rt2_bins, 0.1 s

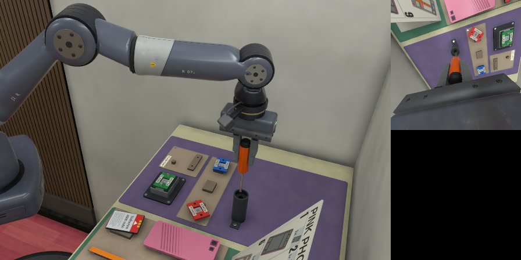R 621 -293 196, 0 -1 -100, -70 71 -1, 23. Base. Camera 267 -829 714, 33 75 -57, 92 -39 1

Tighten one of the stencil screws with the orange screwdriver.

0 119 138 132 128 128 138 221 128 128 128
